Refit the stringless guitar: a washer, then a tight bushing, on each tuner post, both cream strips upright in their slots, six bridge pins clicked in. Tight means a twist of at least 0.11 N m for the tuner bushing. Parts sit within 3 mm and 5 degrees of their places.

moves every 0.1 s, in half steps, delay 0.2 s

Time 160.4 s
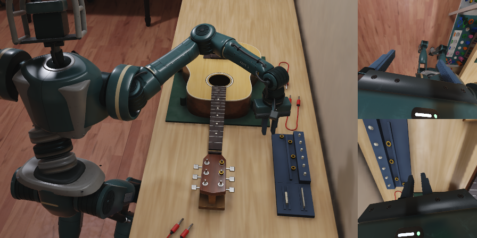C540 R575752539500600500403500475019e521692591 L356692646499600500596501472110e301661601

R538524540500424500500e505504495
R535526536500424500500e505506495
R532528533500424500500e509508492
R525526526500430500500e507506493
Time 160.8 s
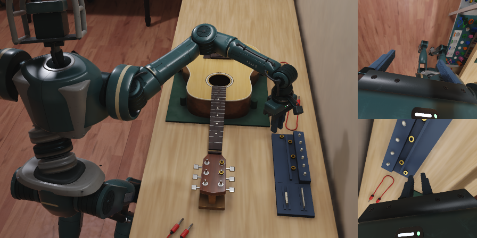C540 R584757548500600500433500426019e522693590 L356692646499600500596501472110e301661601

R518524521502438500500
R513520514502452500500
R507514507500466500500
R502508502500482500500
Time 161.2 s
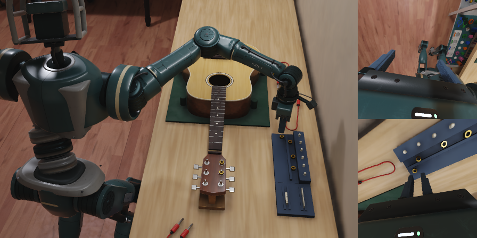C540 R589762554500600500478500403019e524694589 L356692646499600500596501472110e301661601

hold
hold
hold
R500516500
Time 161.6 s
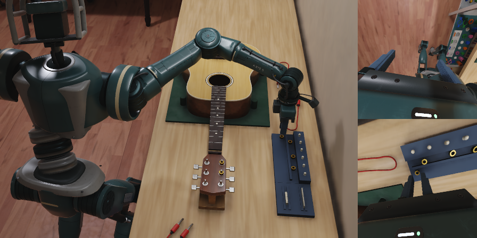C540 R589764554500600500489500401019e524695588 L356692646499600500596501472110e301661601

R498530500
R498532500
R498524500
R500516500
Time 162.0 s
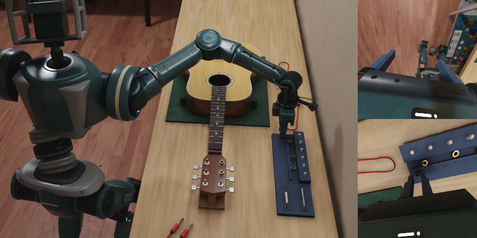C540 R589769554499600500489500401019e525697589 L356692646499600500596501472110e301661601

R500510500
R500506500
R500504500
hold
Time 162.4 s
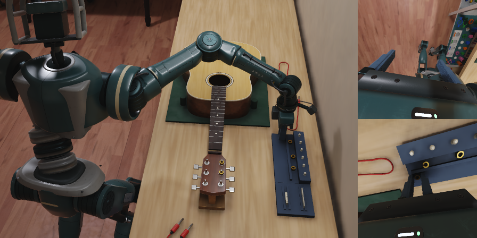C540 R589771554500600500489500401019e525698589 L356692646499600500596501472110e301661601

hold
hold
R500500500500500500481
hold
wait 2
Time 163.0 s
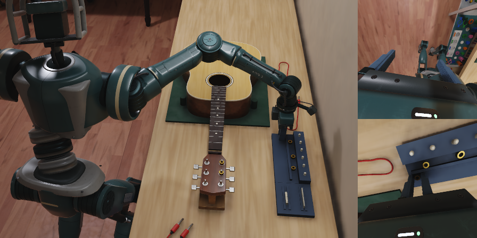C540 R589772554500600500489500401014e525699589 L356692646499600500596501472110e301661601

hold
hold
R500484500
R497466496e494478499
R482458479e490468500
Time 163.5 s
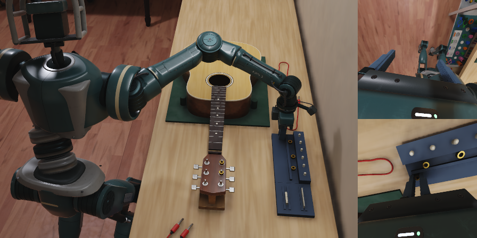C540 R589771554500600500489500401013e525698589 L356692646499600500596501472110e301661601

R466458460500498500500e488464500
R453458442500488500500e487460496
R444458431500476500500e488460492
R442460427500468500500e488458488
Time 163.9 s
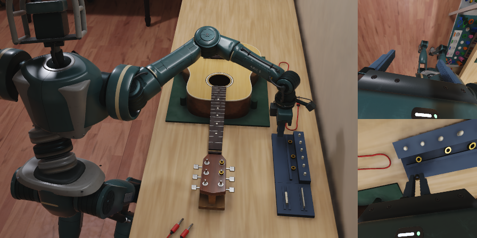C540 R584762548500600500491500400013e523690589 L356692646499600500596501472110e301661601

R440464428498464500500e490458481
R439466426498462502500
R439468426498460502500
R439470424500460500500
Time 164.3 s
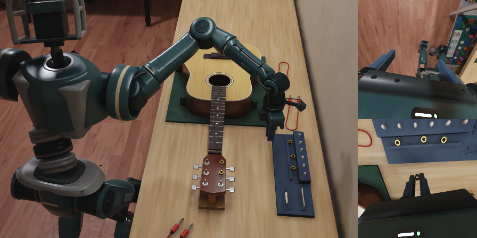C540 R571754532501600500515500401013e520681585 L356692646499600500596501472110e301661601

R439470424500460500500
R439472424498460502500e496462458
R439474424498460502500
R439476424500460500500
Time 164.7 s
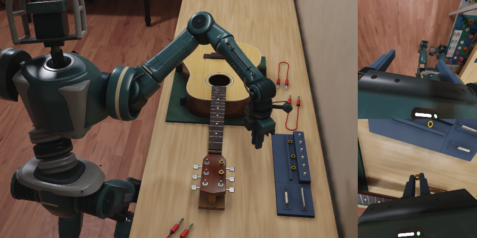C540 R558747516500600501544500410013e519673577 L356692646499600500596501472110e301661601

R437478424500462500500
R437482422498462500500
R439486422498460500500
R442494427498464500500
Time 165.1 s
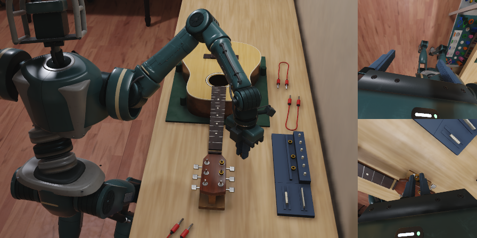C540 R544742499500600501568500427013e518666565 L356692646499600500596501472110e301661601

R448502436498468500500e509500451
R461512454498474502500e514510465
R479518473500482502500
R492512487500490500500
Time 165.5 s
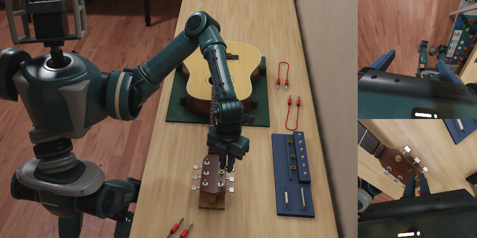C540 R533741485500600500584500445013e519664556 L356692646499600500596501472110e301661601

hold
hold
hold
R500510500
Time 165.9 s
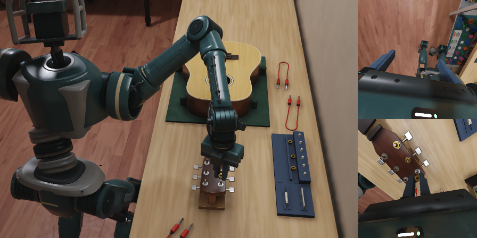C540 R530743481500600500588500453013e520664552 L356692646499600500596501472110e301661601

R500520500
R500522500
R502516500
R502512500
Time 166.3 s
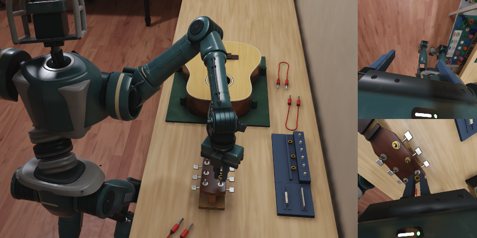C540 R530746481500600500588500453013e520665551 L356692646499600500596501472110e301661601

R500510500
R500510500
R500508500
R500506500
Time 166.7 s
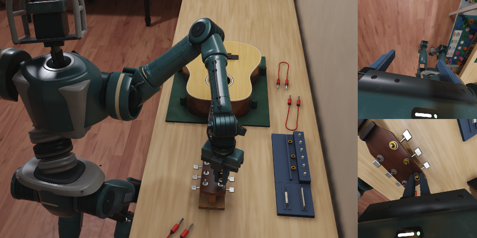C540 R530749481500600500588500453013e521666551 L356692646499600500596501472110e301661601

R500506500
hold
hold
hold
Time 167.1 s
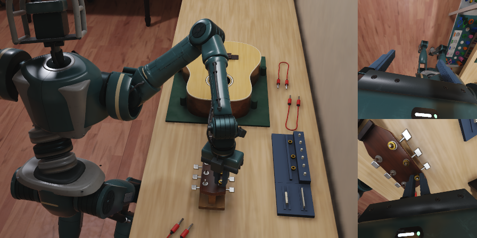C540 R530750481500600500588500453013e521666550 L356692646499600500596501472110e301661601

R500500500500546500500
R498500500500592500500
R498500500500608500500
R500498502500608500500
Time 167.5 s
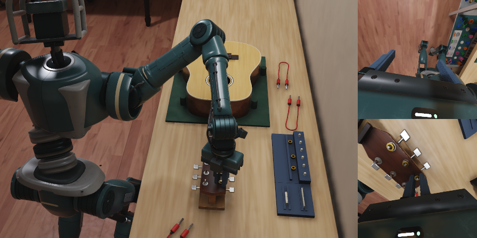C540 R530750481500600500581500441013e522668551 L356692646499600500596501472110e301661601

R500498502500610500500
R500498502500610500500e516528509
R500498502500608500500
R500498502500608500500
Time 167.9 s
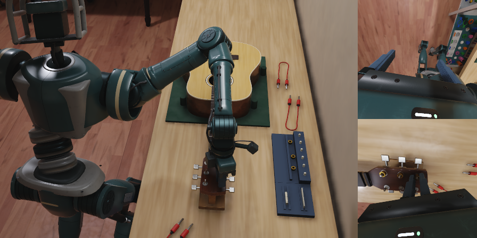C540 R530750482500600500501500400013e529677555 L356692646499600500596501472110e301661601

R500498502500610500500
R500498502500610498500
R500498502500610498500
R502498502500608500500
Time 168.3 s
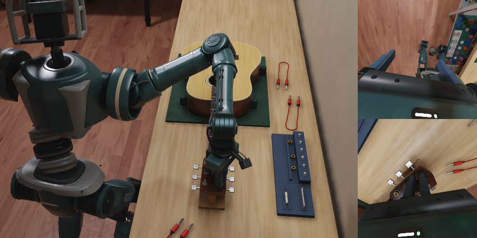C540 R530750482500600500427500431013e532684556 L356692646499600500596501472110e301661601

R502498500500608500500e506516501
R502498500500610498500
R502498500500610498500
R502498500500610498500
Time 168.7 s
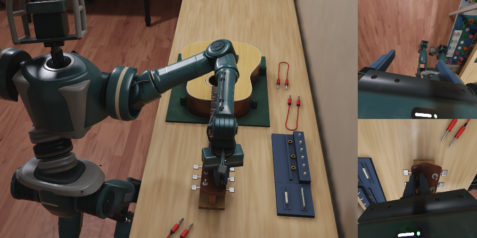C540 R530751482500600500400500507013e534688557 L356692646499600500596501472110e301661601

R502498500500610498500
R502498500500608498500
R502498500500608498500
R500498500500610498500
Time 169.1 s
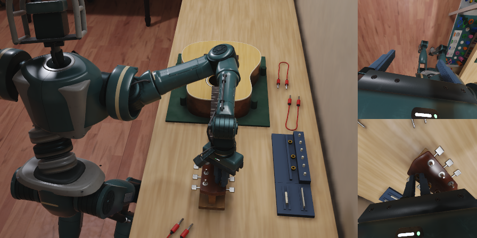C540 R530751482500600500438500578013e535693557 L356692646499600500596501472110e301661601

R500498500500610498500
R500498500500608500500
R500498500500610500500
R500498500500610498500e502508500
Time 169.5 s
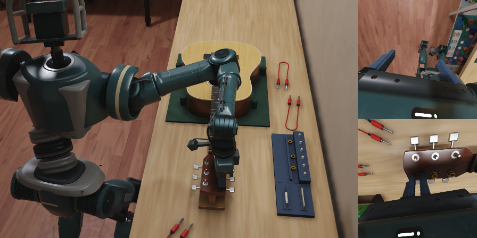C540 R530751482500600500516500599013e536697557 L356692646499600500596501472110e301661601

R500498500500610498500
R500498500500602500500
R500498500500562500500
R500498500500522500500
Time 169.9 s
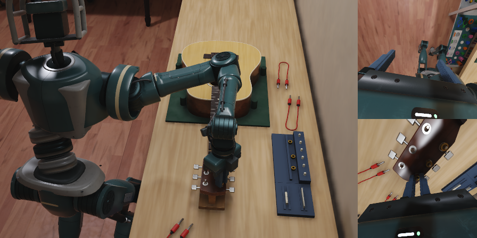C540 R530751481500600500583500556013e537699556 L356692646499600500596501472110e301661601

hold
hold
R500498500500500500510
R500498500500500500507
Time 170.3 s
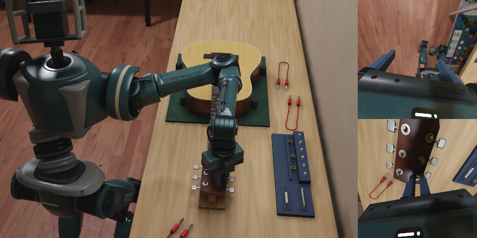C540 R530751481500600500592500539012e537699556 L356692646499600500596501472110e301661601

hold
hold
R500500500500492500500
R500500500500454500500
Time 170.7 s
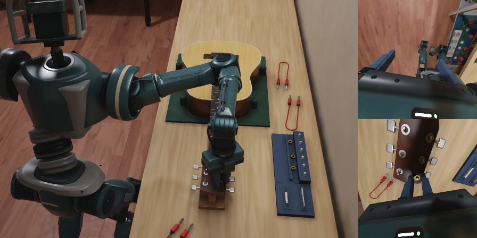C540 R530750481500600500592500539019e537699556 L356692646499600500596501472110e301661601

R500500500500412500500
R500500500500394500500
R500500500500390500500e496484501
R500500500500390500500
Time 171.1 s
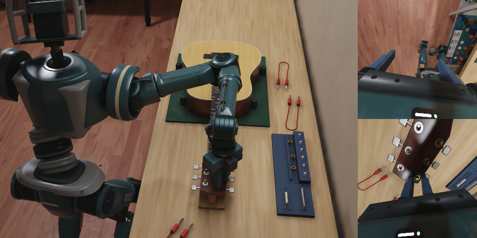C540 R530750481500600500566500575019e537698556 L356692646499600500596501472110e301661601

R500500500500390500500
R500500500500390502500
R498500502500390502500
R500500500500390500500e494480501
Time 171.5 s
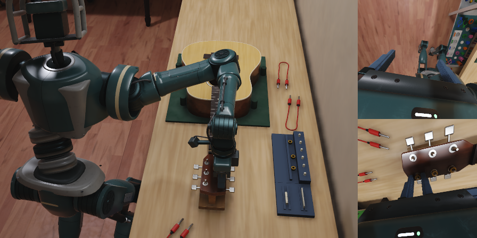C540 R530750481500600500489500599019e536695556 L356692646499600500596501472110e301661601

R500500500500390500500
R500500500500390500500
R500500500500390500500
R500500500500390500500
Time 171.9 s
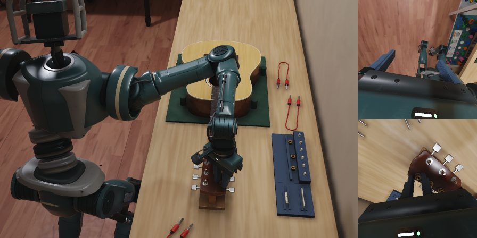C540 R530750482500600500419500558019e535691557 L356692646499600500596501472110e301661601

R500500500500390500500e490474500
R500500500500390500500
R500500500498390500500
R500500500498390502500
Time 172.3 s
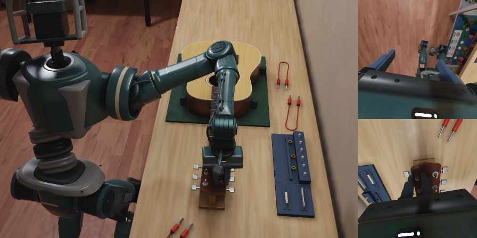C540 R530750482501600501402501479019e533686556 L356692646499600500596501472110e301661601

R498500500500390502500
R500500500500390500500
R500500502500390500500e485466495
R498500500500390500500
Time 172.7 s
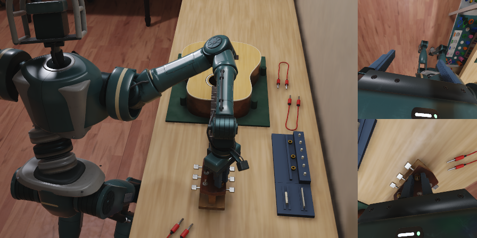C540 R530750481500600500450500414019e530681555 L356692646499600500596501472110e301661601

R500500500500390500500
R500500500498390500500
R500498500498390500500e476464490
R500500500500390502500
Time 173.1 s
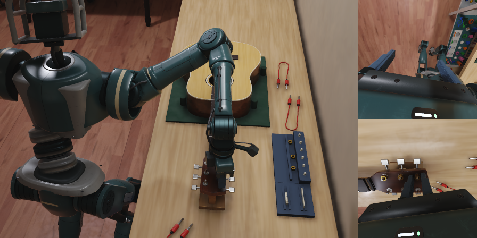C540 R530750482500600500530500405019e527674554 L356692646499600500596501472110e301661601

R500500500500398502500
R500500500500436500500
hold
hold
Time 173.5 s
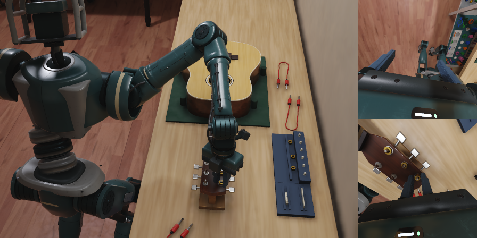C540 R530750482500600500588500452019e522667551 L356692646499600500596501472110e301661601

hold
R500500500500500500481
hold
hold
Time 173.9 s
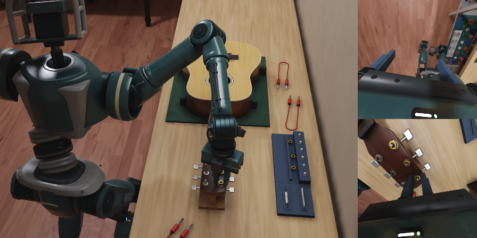C540 R530750482500600500590500456017e522667551 L356692646499600500596501472110e301661601

hold
R500500500500526500500
R500500500500570500500
R500500500500600500500
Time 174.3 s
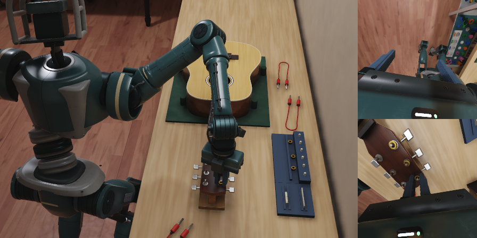C540 R530750482500600500586500449012e523668551 L356692646499600500596501472110e301661601

R500500500500608500500
R500500500500610500500e518530511
R500500500500610500500
R500500500500610500500
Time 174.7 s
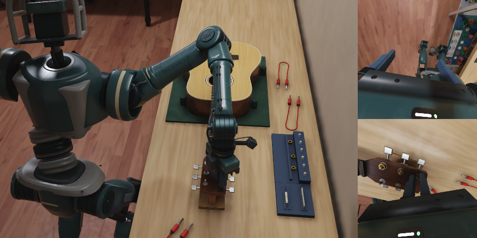C540 R530750482500600500525500403012e528675554 L356692646499600500596501472110e301661601

R500500500500610500500
R500500500500610500500
R500500500500610500500
R500500500500608500500
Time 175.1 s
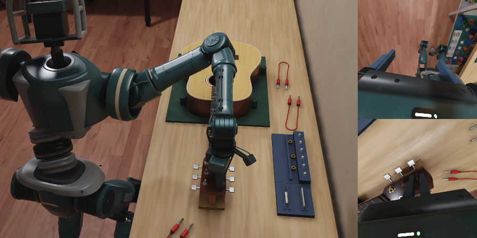C540 R530750482500600500445500417012e531683556 L356692646499600500596501472110e301661601

R500500500500610500500e509520502
R500500500500610498500
R500500500500610498500
R500500500500610500500
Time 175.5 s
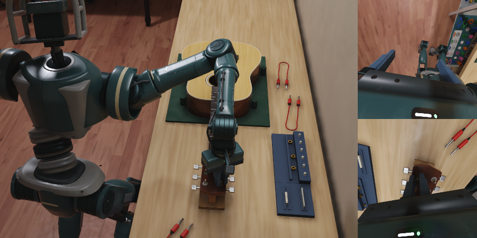C540 R530751482500600500401500485012e533688556 L356692646499600500596501472110e301661601

R500500500500610500500
R500500500500610500500
R500500500500610500500
R500500500500610498500e502510502
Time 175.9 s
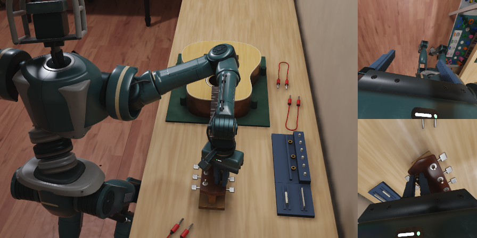C540 R530751482500600500422500563012e535692557 L356692646499600500596501472110e301661601

R500500500500610498500
R500500500500610500500
R500500500500610500500
R500500500500610500500
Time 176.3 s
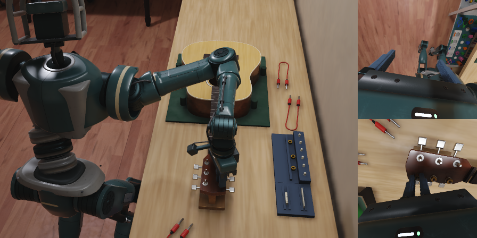C540 R530751482500600500494500600012e536695557 L356692646499600500596501472110e301661601

R500500500500610500500
R500500500500610500500
R500500500500610498500
R500500500500586498500
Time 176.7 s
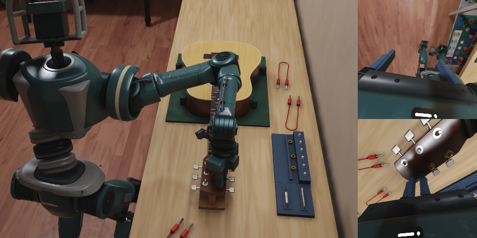C540 R530751482500600500570500571012e537699557 L356692646499600500596501472110e301661601

R500500500500542500500
hold
hold
R500500500500500500510
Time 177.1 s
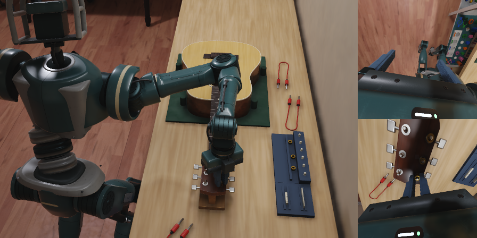C540 R530751482500600500592500539012e537700557 L356692646499600500596501472110e301661601

R500500500500500500507
hold
hold
R500500500500492500500
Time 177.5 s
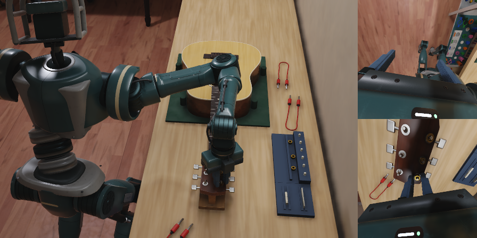C540 R530751482500600500592500539019e537700557 L356692646499600500596501472110e301661601

R500500500500452500500e498488500
R500500500500412500500
R500500500500394500500
R500500502500390502500
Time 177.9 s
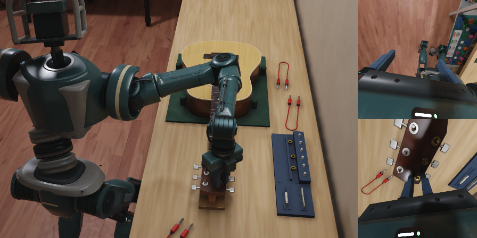C540 R530751482500600500573500568019e537698557 L356692646499600500596501472110e301661601

R500500500498390502500
R500500500500390500500
R500500500500390500500
R500500500500390500500e494480499
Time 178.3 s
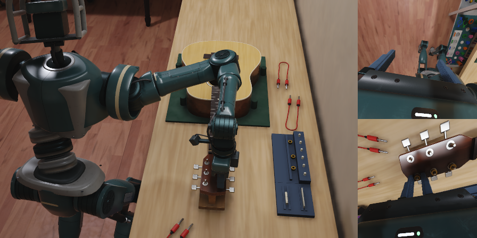C540 R530751482500600500499500600019e536696557 L356692646499600500596501472110e301661601

R500498500500390500500
R500498500500390500500
R500500500498390500500
R500502500500390502500
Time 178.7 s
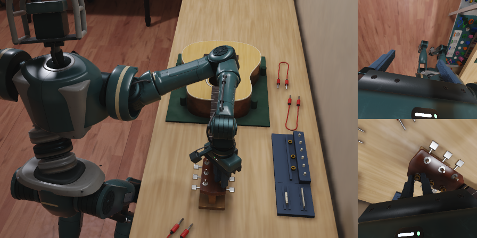C540 R530750482500600500425500567019e535692557 L356692646499600500596501472110e301661601

R500500500500390502500
R500500500500390500500
R498500500500390500500e489472498
R500500500500390500500
